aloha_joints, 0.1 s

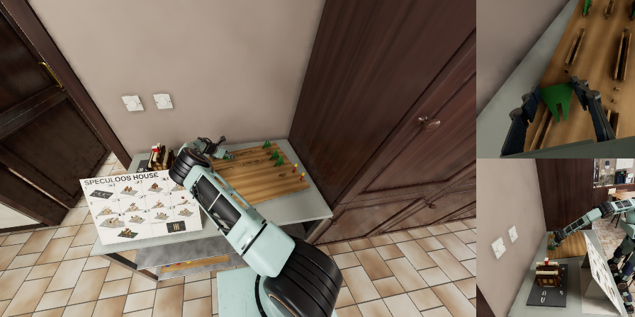R joints -39 81 -43 59 -3 36 84, 762 60 39, 47 -53 -71, -75 -66 0, 63. Torso joints 403. Base. Camera 1 122 743, 71 -11 -70, -16 -99 0
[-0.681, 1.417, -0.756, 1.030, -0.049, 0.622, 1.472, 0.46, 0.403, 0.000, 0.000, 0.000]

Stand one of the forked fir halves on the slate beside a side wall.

[-0.686, 1.386, -0.756, 1.054, -0.050, 0.624, 1.460, 0.41, 0.403, 0.000, 0.000, 0.000]
